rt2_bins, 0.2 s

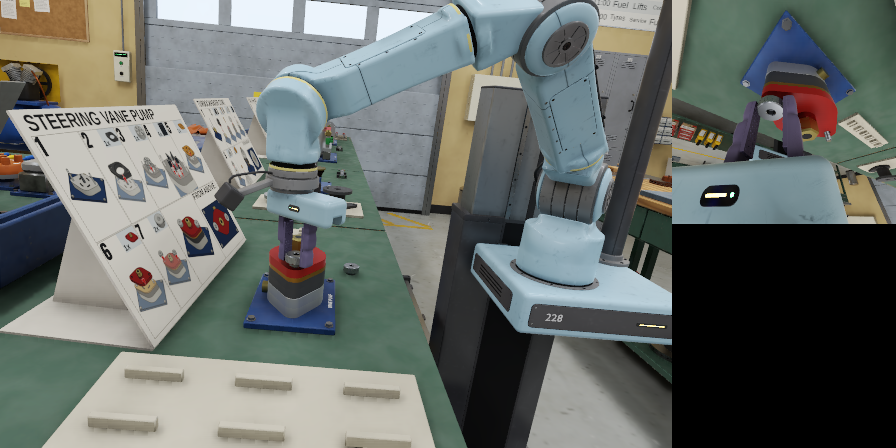R 330 -522 101, 0 1 -100, -61 -79 -1, 27. Camera 906 -478 312, -96 3 -28, 0 100 9

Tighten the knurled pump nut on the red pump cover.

0 126 131 128 128 128 41 255
